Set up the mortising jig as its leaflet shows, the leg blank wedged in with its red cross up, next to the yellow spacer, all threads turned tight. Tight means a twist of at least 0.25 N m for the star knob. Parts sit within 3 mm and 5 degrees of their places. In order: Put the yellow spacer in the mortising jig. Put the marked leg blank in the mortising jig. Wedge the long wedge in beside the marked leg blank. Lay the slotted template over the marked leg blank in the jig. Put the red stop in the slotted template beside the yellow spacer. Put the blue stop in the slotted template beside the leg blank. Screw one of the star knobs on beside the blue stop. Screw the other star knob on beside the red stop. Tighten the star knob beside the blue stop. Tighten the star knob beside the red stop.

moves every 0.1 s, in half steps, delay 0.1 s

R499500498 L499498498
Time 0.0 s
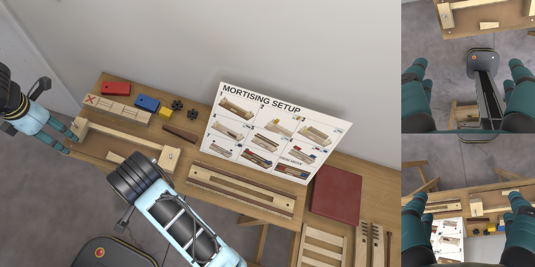C568 R485662267500600500410500544112t519434631i519566631m481566631r481434631e534618209 L421656305500600500590500456112t519566631i519434631m481434631r481566631e348612286

B503499501
B510496503
B519491507
B529487510
B538484513
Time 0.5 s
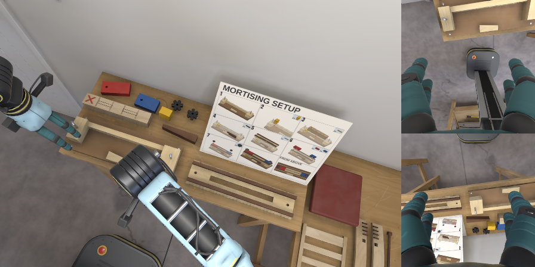C568 R487662271500600500410500543112t519434631i519566631m481566631r481434631e536618213 L423656308500600500591500458112t519566631i519434631m481434631r481566631e350612288

R506500500 B546481515
B551479518
B554478519
B555477519
B554477519
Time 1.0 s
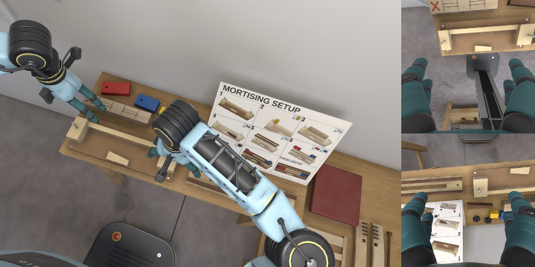C568 R502662294500600500407500537112t519434631i519566631m481566631r481434631e553618237 L436656327500600500593500463112t519566631i519434631m481434631r481566631e363612301

B551478518
B547481516
B540483513
B532487511
B522490508
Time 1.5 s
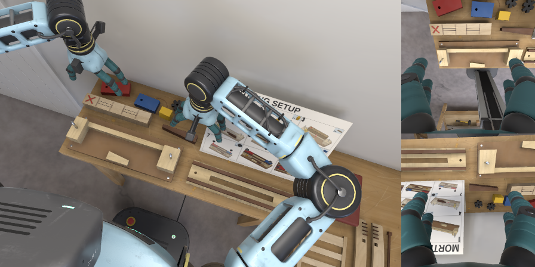C568 R516662317500600500405500532112t519434631i519566631m481566631r481434631e570618263 L448656346500600500595500468112t519566631i519434631m481434631r481566631e376612315

B512495504
L496498493
hold
hold
hold
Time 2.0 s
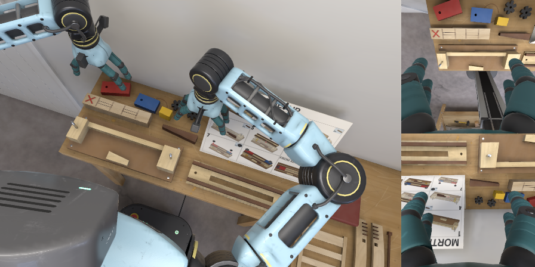C568 R517662320500600500405500531112t519434631i519566631m481566631r481434631e574618270 L449656348500600500595500469112t519566631i519434631m481434631r481566631e379612319

hold
hold
hold
hold
L510514499t500494500i500506500m500506500r500494500
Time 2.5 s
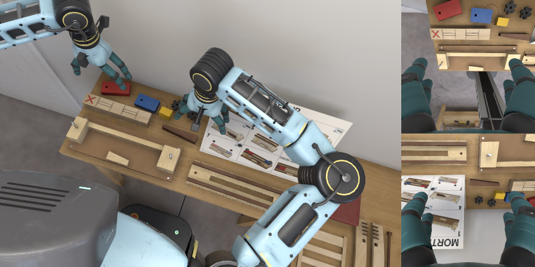C568 R517662320500600500405500531112t519434631i519566631m481566631r481434631e574618270 L449656349500600500595500469112t519566631i519434631m481434631r481566631e379612319

L525534505500496500500t500488500i500512500m500512500r500488500
L541558510500478500500t500488500i500512500m500512500r500488500
L552572512500456500500t500489500i500511500m500511500r500489500
L556578511500428500500t500489500i500511500m500511500r500489500
L556578511502410499500t500489500i500511500m500511500r500489500
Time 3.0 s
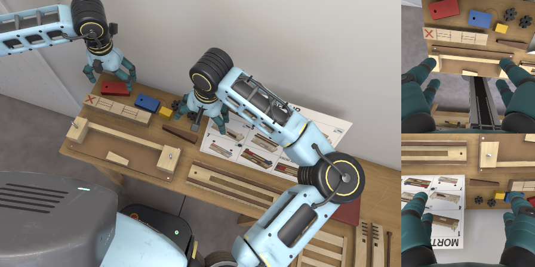C568 R517662320500600500405500531112t519434631i519566631m481566631r481434631e574618270 L456665351500600499599500483087t519551631i519448631m481448631r481552631e384614322

L552572511502396499500t500489500i500511500m500511500r500489500
L549568509502390499500t500495500i500511500m500511500r500489500e545514517
L545564509502386499500t500496500i500504500m500504500r500496500
L543562509502384499500t500496500i500504500m500504500r500496500
L542562507502384499500t500495499i500506499m500506499r500494499
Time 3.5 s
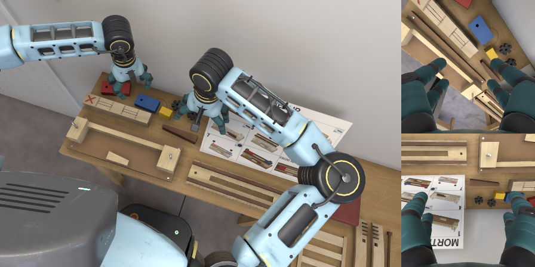C568 R517662320500600500405500531112t519434631i519566631m481566631r481434631e574618270 L466680353499600499584501555062t519539631i519461631m481461631r481539631e394618326

L542560507502384499500t500485498i500523496m500523496r500477496
L540560508502384499500t500494499i500509499m500509499r500491499
L540560508502384499500t500503500i500495500m500495500r500504500
L540560508502386499500t500508501
L540562508502386499500e554524506
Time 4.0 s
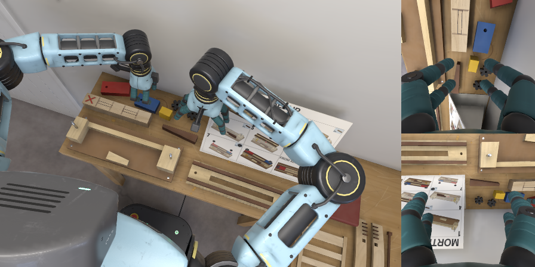C568 R517662320500600500405500531112t519434631i519566631m481566631r481434631e574618270 L475693355500600499516501599047t519532630i519470630m481470630r481530630e403623329

L543562509502386499500
L543564509502386499500
L543566509502388499500
L543568509502392499500
L540568508502402499500
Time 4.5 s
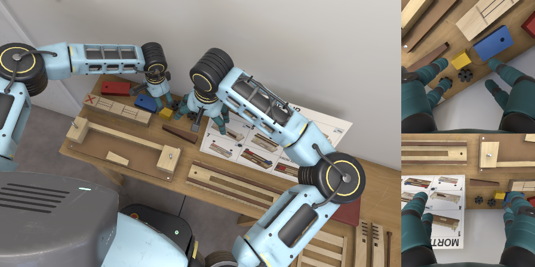C568 R517662320500600500405500531112t519434631i519566631m481566631r481434631e574618270 L484707358499600499439500579056t519536631i519464631m481464631r481535631e415629329

L536564507502416499500
L529556505501442497500
L522546503501464497500
L513528502
hold
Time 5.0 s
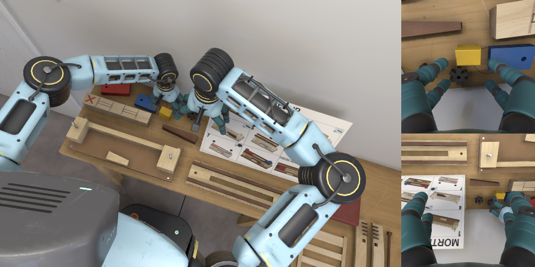C568 R518662320500600500405500531112t519434631i519566631m481566631r481434631e574618270 L491719359500600499409500542056t519536631i519464631m481464631r481535631e426637328

L499504498502498499500
hold
hold
hold
L497500499
L498504501
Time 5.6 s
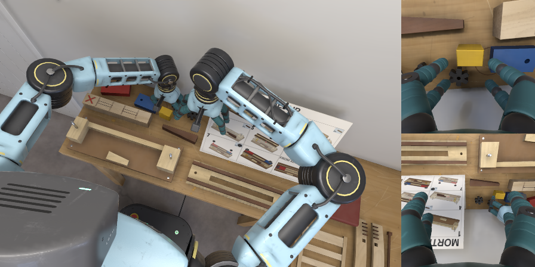C568 R517662320500600500405500531112t519434631i519566631m481566631r481434631e574618270 L491720359500600500408500540056t519536631i519464631m481464631r481535631e427638327

L496508501
L496510501
L496512499
L496512499
L496512499
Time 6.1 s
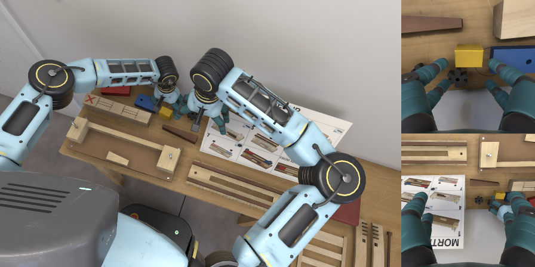C568 R518662320500600500405500531112t519434631i519566631m481566631r481434631e574618270 L491722360500600500409500540056t519536631i519464631m481464631r481535631e427639327

L497512499502498499500
L497512499
L499512498
L499512498
L499512498
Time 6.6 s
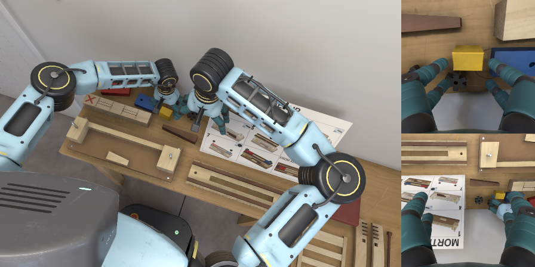C568 R517662320500600500405500531112t519434631i519566631m481566631r481434631e574618270 L491725360500600500408500540056t519536631i519464631m481464631r481535631e427640327

L499510498t500488500i500512500m500512500r500489500
Lt500496500i500506500m500506500r500494500
Lt500497500i500503500m500503500r500496500
L497500497t500495500i500500501m500505500r500496500
Lt500495500i500500501r500496500
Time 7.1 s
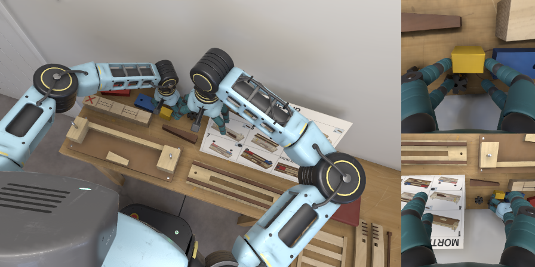C568 R518662320500600500405500531112t519434631i519566631m481566631r481434631e574618270 L491727360500600501408500540045t519530631i519470631m481470631r481529631e428642326

Lt500495500r500496500
Lt500497499i500506498m500503499r500497499
Lt500492498i500516496m500511497r500489497
Lt500487496i500524493m500519494r500481494
Lt500485496i500525493m500519494r500481494
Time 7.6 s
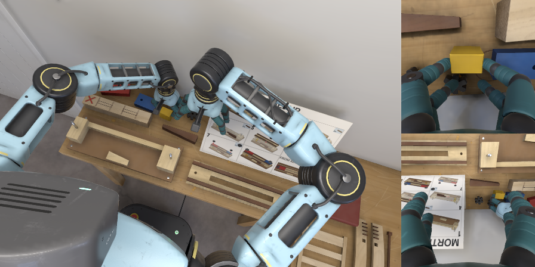C568 R518662320500600500405500531112t519434631i519566631m481566631r481434631e574618270 L490727360500600501408500540040t519526631i519470631m481480629r481520629e428642326

L499498496t500483495i500526492m500514495r500485495
Lt500484495i500525493m500506498r500494498
L497496497t500487497i500520495m500497502r500503502
Lt500490498i500515497m500493503r500507503
Lt500493499i500512498m500491504r500509504
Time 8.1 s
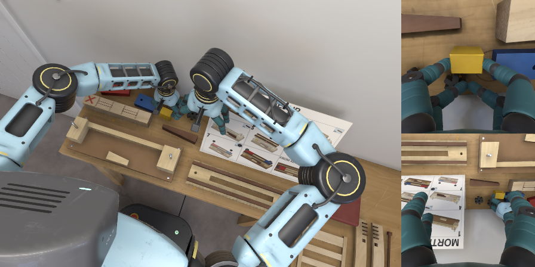C568 R518662320500600500405500531112t519434631i519566631m481566631r481434631e574618270 L490727360500600501408500540039t519525631i519470631m481492626r481508626e428642326

Lt500494499i500510498m500490503r500510503
Lt500495499i500508499m500492502r500508502
Lt500496499i500507499m500494501r500506501
Lt500493499i500512498m500500499r500500499
Lt500490498i500518496m500507498r500493498
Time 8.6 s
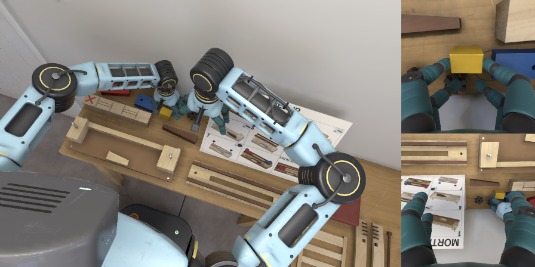C568 R518662320500600500405500531112t519434631i519566631m481566631r481434631e574618270 L490726360500600501408500540040t519526631i519470631m481481630r481519630e428641326

Lt500485496i500525493m500514495r500486495
Lt500484495i500525492m500513495r500487495
Lt500486496i500521494m500505498r500495498
Lt500490497i500516496m500496502r500504502
Lt500493499i500513498m500491504r500509504
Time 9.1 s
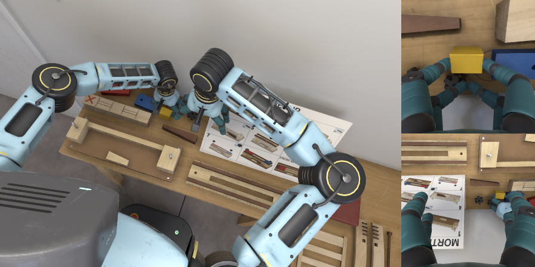C568 R518662320500600500405500531112t519434631i519566631m481566631r481434631e574618270 L490726360500600501408500540039t519525631i519470631m481492625r481507625e428641326

Lt500494499i500510498m500490504r500510504
L499498496t500497499i500505499m500498500r500502500
L499496496t500499500i500501500m500506498r500494498
L499492496t500502500i500498500m500505498r500495498
L499484498t500504500i500496500m500500499r500500499
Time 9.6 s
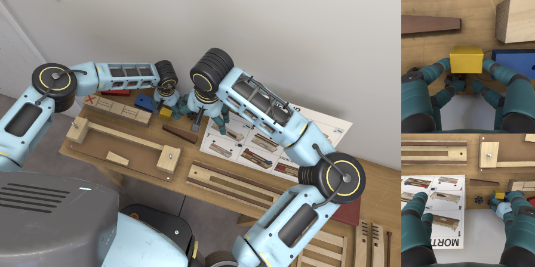C568 R518662320500600500405500531112t519434631i519566631m481566631r481434631e574618270 L490726360500600501408500540042t519527631i519469632m481488628r481512628e427641326

L497476499t500510500i500490500m500485502r500516502
L497470499t500510499i500490499m500480503r500521503
L497468499t500505500i500497500m500481503r500519503
L499470498i500502500m500487502r500512502
L499476498i500504500r500507501
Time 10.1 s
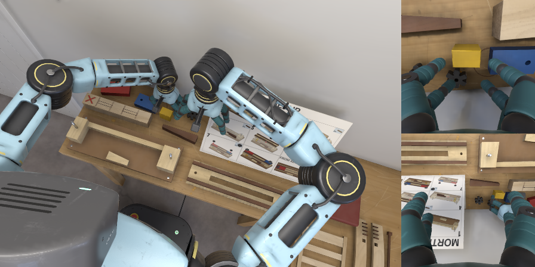C568 R517662320500600500405500531112t519434631i519566631m481566631r481434631e574618270 L490721360500600501408500540060t519537631i519460631m481470630r481530630e426639327

L499482498m500496501
L497488497r500503500
hold
Lm500499500
hold
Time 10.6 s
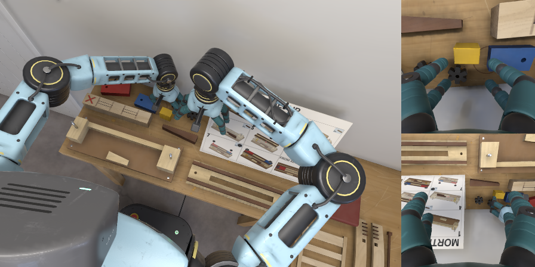C568 R517662320500600500405500531112t519434631i519566631m481566631r481434631e574618270 L490719360500600501408500540056t519536631i519464631m481465631r481536631e425637328

hold
L501496497
L503496497500502500500
L503504497
L501514497
hold
L499508496
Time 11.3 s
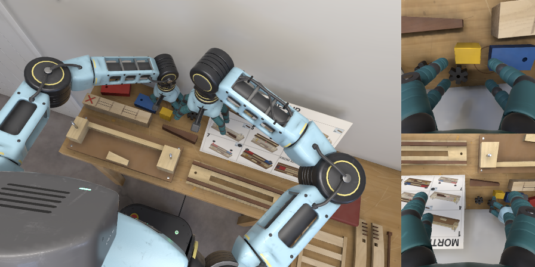C568 R518662320500600500405500531112t519434631i519566631m481566631r481434631e574618270 L491719360500600500409500540056t519536631i519464631m481464631r481536631e426637327

hold
hold
hold
L499500498
L499504498
L499508498
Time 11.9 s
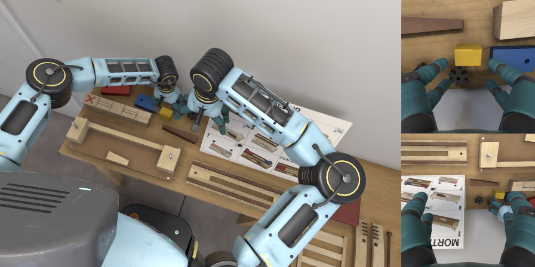C568 R517662320500600500405500531112t519434631i519566631m481566631r481434631e574618270 L491720359500600500409500540056t519536631i519464631m481464631r481536631e426638327

L497512499498498501500
L497514499
L497514499
L497514499
L499514498
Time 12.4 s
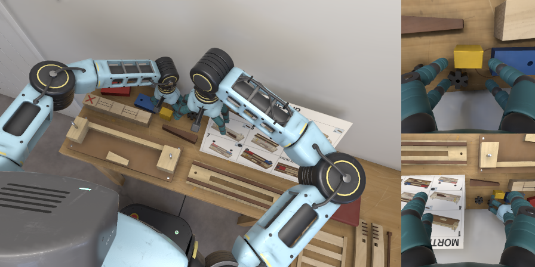C568 R518662320500600500405500531112t519434631i519566631m481566631r481434631e574618270 L491723360500600499408500540056t519536631i519464631m481464631r481536631e427640327

L499514498
L499512498
L499512498t500494500i500506500m500506500r500494501
L499510496t500488500i500512500m500512500r500488501
Lt500498500i500502500m500502500r500498500
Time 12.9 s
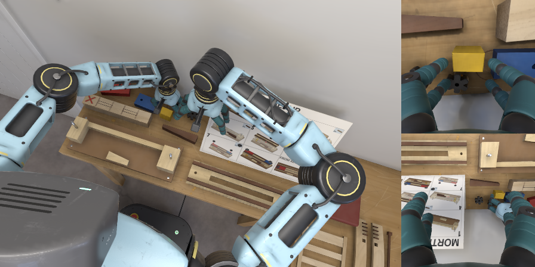C568 R518662320500600500405500531112t519434631i519566631m481566631r481434631e574618270 L491726360500600499408500540054t519535631i519465631m481465631r481535631e428641326

Lt500494498i500509498m500509498r500491498
L497500499t500490497i500517496m500516496r500484496
Lt500483495i500526492m500525492r500475492
Lr500481494
Lt500483496i500525492m500513496r500488496
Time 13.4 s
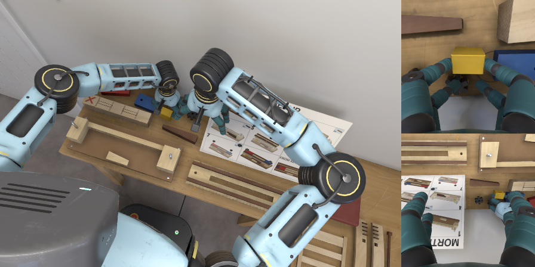C568 R518662320500600500405500531112t519434631i519566631m481566631r481434631e574618270 L491727360500600500408500540039t519527630i519472631m481484628r481516628e429642326

Lm500505499r500495499
L497488497m500502500r500498500
L497472497t500486497i500522494m500499501r500500501
L491448497500504500500t500488497i500520495m500497501r500503501
L477430495500510500500t500490498i500517496m500495502r500505502
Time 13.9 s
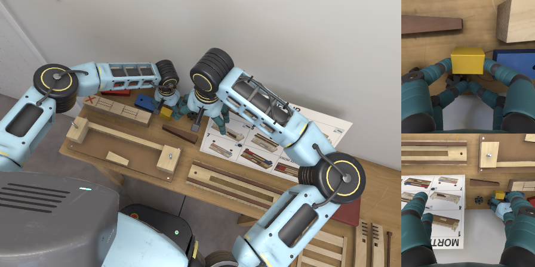C568 R518662320500600500405500531112t519434631i519566631m481566631r481434631e574618270 L491726360500600500408500540039t519527631i519472631m481493626r481507626e428641326

L453420490500526500500t500491498i500514496m500493502r500507502
L427424484500544500500t500492499i500514497m500493502r500506502
L408436475500562500500m500496501
Re497500503 L395450467499572503500t500488498i500520495m500503499r500497499e391454502
L390464460499578503500t500486496i500522493m500507497r500493497
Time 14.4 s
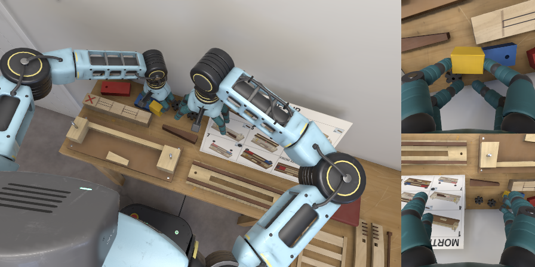C568 R518662320500600500405500531112t519434631i519566631m481566631r481434631e574618270 L481711358500600501418500558040t519527631i519472631m481486628r481514628e414631329

L388474454499580503500i500522494m500506498
L389482450497580503500t500488497i500519495m500502500r500498500
L388490446497580503500t500490498i500517496m500497502r500503502
L389496443497580503500t500492498i500514496m500494502r500507502
L390502439498578501500t500494499i500512498m500492502r500508502
